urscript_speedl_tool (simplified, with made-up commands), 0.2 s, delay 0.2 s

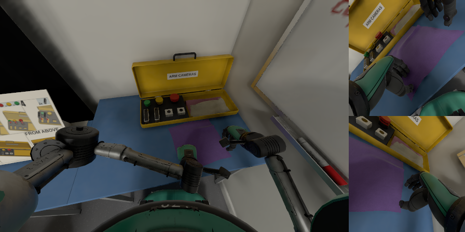R 241 495 237, 0 100 0, 5 0 100, 46, tips 15 17 125, 21 78 125, 4 77 125, -13 78 122, -27 80 109. L 67 540 172, 0 100 0, -6 0 -100, 31, tips 13 -18 124, 21 -69 124, 5 -60 124, -13 -66 122, -27 -68 109. Base. Head 0 46. Camera 1314, 0 78 62, 100 0 0

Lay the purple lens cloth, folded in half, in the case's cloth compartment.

right: speedl(in_tool([0.000, 0.000, 0.000, 0.00, 0.00, 0.00]), a=5)
right: rq_move(134)
right: set_thumb([0.000, 0.000, 0.000])
right: set_index([0.000, 0.000, 0.000])
right: set_middle([0.000, 0.000, 0.000])
right: set_ring([0.000, 0.000, 0.000])
right: set_little([0.000, 0.000, 0.000])
left: speedl(in_tool([0.000, 0.000, 0.000, 0.00, 0.00, 0.00]), a=5)
left: rq_move(255)
left: set_thumb([0.000, -0.005, 0.008])
left: set_index([0.001, 0.016, 0.001])
left: set_middle([0.000, 0.025, 0.001])
left: set_ring([0.000, 0.022, -0.001])
left: set_little([0.000, 0.024, 0.000])
set_base([0.002, 0.000, 0.00])
set_head([0.00, 0.00])
